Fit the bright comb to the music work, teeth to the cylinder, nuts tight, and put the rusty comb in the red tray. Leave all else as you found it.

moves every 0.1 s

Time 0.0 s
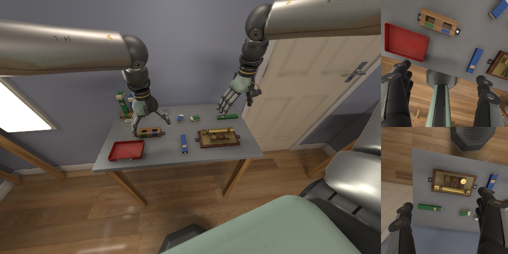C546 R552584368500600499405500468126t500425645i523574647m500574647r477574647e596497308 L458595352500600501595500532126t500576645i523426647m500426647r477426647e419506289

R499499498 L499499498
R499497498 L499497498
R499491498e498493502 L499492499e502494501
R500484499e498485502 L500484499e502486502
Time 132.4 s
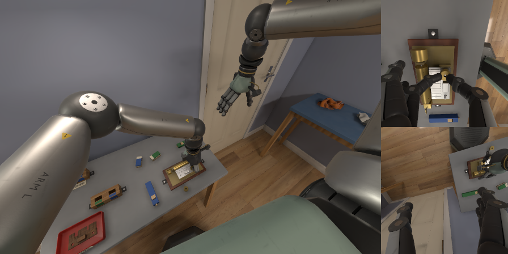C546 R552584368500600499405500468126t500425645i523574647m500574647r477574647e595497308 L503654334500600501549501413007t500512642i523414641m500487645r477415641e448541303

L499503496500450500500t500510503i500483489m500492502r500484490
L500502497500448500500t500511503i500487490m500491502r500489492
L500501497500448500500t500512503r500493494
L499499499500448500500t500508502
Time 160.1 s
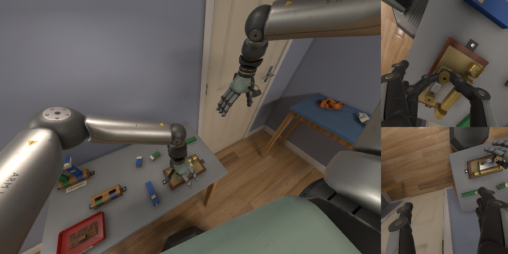C546 R552585368500600499405500468126t500425645i523574647m500574647r477574647e595497308 L487656325500600500422500562017t500519644i523423645m500483646r477418644e426549303

L500500499500539499500
L500500498500540499500
L500500498501540500500
L500501498500540500500
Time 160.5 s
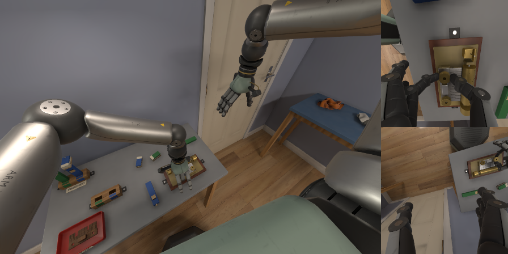C546 R552585368500600499405500468126t500425645i523574647m500574647r477574647e596497308 L487656325500600500470500596017t500519644i523423645m500483646r477418644e429544303

L500500498500539500500
L500500498500536499500
L500500498500524499500
hold
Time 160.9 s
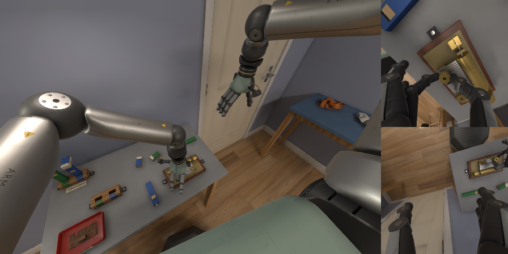C546 R552585368500600499405500468126t500425645i523574647m500574647r477574647e596497308 L487656325500600500519500598017t500519644i523423645m500483646r477418644e430540303

hold
L500500497500500500500
L500499498t500489496m500516494r500501500
L500499498500498500500t500496499m500506499
L500500497500496500500t500501500m500499500r500499500
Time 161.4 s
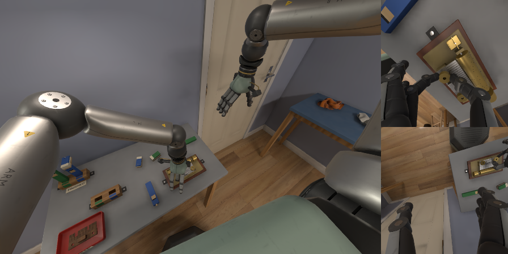C546 R552585368500600499405500468126t500425645i523574647m500574647r477574647e596497308 L487656325500600500519500598018t500519645i523423645m500483646r477419644e431540303

L500499497500490500500r500499500
L500498497500482500500m500499500
L499498498500468500500t500500499m500499500
L499499499500456500500m500498500
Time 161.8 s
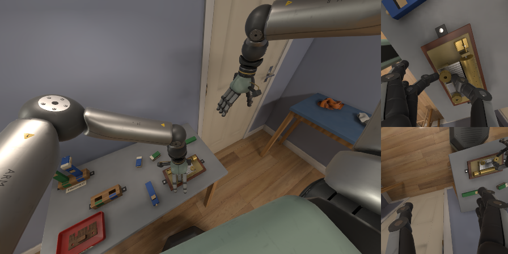C546 R552585368500600499405499468126t500425645i523574647m500574647r477574647e596497308 L487656324500600500498500600022t500522645i523423645m500482646r477418644e428543303

L499498499500451501500t500500499
Re497500502 L500498499500449501500e496514500
L500498499500448500500
L500497499500449500500t500499500
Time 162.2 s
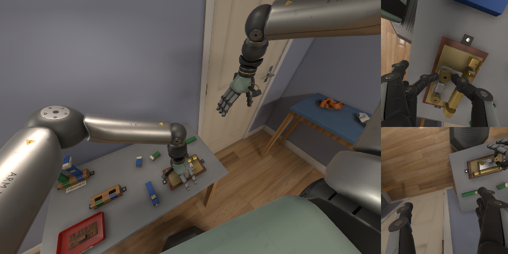C546 R552585368500600499405500468126t500425645i523574647m500574647r477574647e595497308 L487655324500600500424500565024t500522644i523423645m500480646r477418644e425550303

L499497499500449500500
L499498499500449501500i500492496r500493496e498511499
L499498500500449501500t500501500i500486492m500499500r500489493e500501499
L500497500501450500500i500486492r500489493e500499500
